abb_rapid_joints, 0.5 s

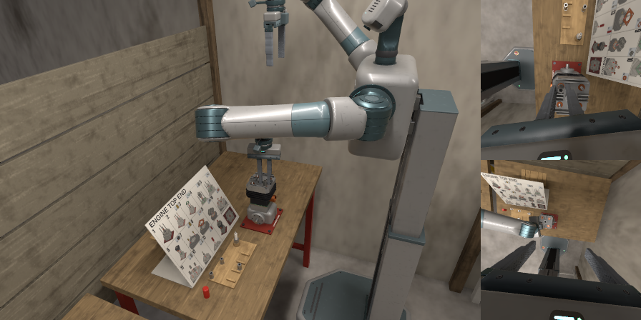R joints 133 24 -90 103 -47 97 -98, 438 -61 705, 0 0 -100, 0 -100 0, 128. L joints 93 28 -116 127 -103 68 -157, 436 100 241, 0 0 -100, 98 20 0, 23. Torso joints 925. Base. Camera 50 1110 977, 38 -78 -50, -91 -40 -6
T_ROB_R: MoveAbsJ [133.5,24.1,-90.4,103.0,-47.2,97.3,-98.4], vmax, fine, tool0;
T_ROB_R: g_MoveTo 128.0;
T_ROB_L: MoveAbsJ [93.4,27.5,-116.4,127.3,-103.5,68.4,-156.9], vmax, fine, tool0;
T_ROB_L: g_MoveTo 23.1;
Set_torso [925.2];
Set_base [0.0,0.0,0.0];

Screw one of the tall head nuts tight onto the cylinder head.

T_ROB_L: MoveAbsJ [88.9,29.1,-110.9,127.2,-104.3,73.8,-95.5], vmax, fine, tool0;
